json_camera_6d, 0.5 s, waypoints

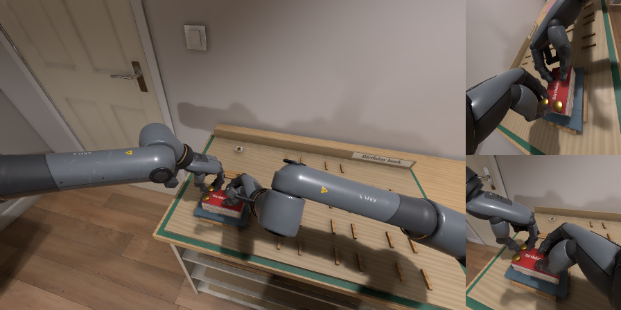R -12 118 555, -59 47 66, 26 -66 71, 14, tips 17 32 124, 25 62 124, 6 62 125, -13 40 66. L -67 98 586, -1 73 68, -91 27 -30, 12, tips 16 -32 123, 25 -61 125, 6 -59 124, -13 -41 64. Base. Camera 558, 0 -73 -68
{"right": {"position": [-0.012, 0.118, 0.555], "rotation": [-0.760, -0.592, -0.267, 0.263, -0.657, 0.707], "gripper": 0.014, "thumb": [0.017, 0.032, 0.124], "index": [0.025, 0.062, 0.124], "middle": [0.006, 0.062, 0.125], "ring": [-0.013, 0.040, 0.066]}, "left": {"position": [-0.067, 0.098, 0.586], "rotation": [0.405, 0.624, -0.668, -0.914, 0.269, -0.303], "gripper": 0.012, "thumb": [0.016, -0.032, 0.123], "index": [0.025, -0.061, 0.125], "middle": [0.006, -0.059, 0.124], "ring": [-0.013, -0.041, 0.064]}, "base": [0.000, 0.000, 0.000]}

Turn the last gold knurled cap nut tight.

{"right": {"position": [-0.012, 0.120, 0.557], "rotation": [-0.760, -0.594, -0.264, 0.263, -0.653, 0.711], "gripper": 0.015, "thumb": [0.017, 0.032, 0.124], "index": [0.025, 0.062, 0.124], "middle": [0.006, 0.063, 0.126], "ring": [-0.013, 0.040, 0.067]}, "left": {"position": [-0.067, 0.098, 0.586], "rotation": [-0.422, 0.617, -0.664, -0.907, -0.286, 0.310], "gripper": 0.000, "thumb": [0.018, -0.046, 0.119], "index": [0.024, -0.053, 0.122], "middle": [0.006, -0.054, 0.122], "ring": [-0.013, -0.041, 0.059]}, "base": [0.000, 0.000, 0.000]}
